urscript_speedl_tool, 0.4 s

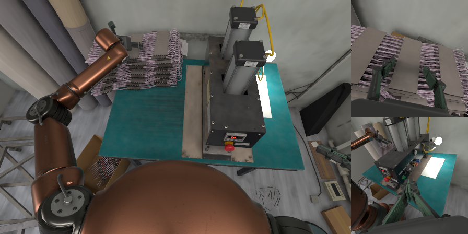R 493 556 162, -51 50 70, 81 0 59, 0. L -240 664 777, 14 70 70, 99 -12 -7, 91. Camera 1637, 0 89 46, 100 0 0

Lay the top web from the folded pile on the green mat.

speedl(in_tool([0.000, 0.000, 0.000, 0.00, 0.00, 0.00]), a=5) # right
rq_move(255) # right
speedl(in_tool([-0.013, -0.001, 0.015, 0.00, 0.00, 0.00]), a=5) # left
rq_move(87) # left
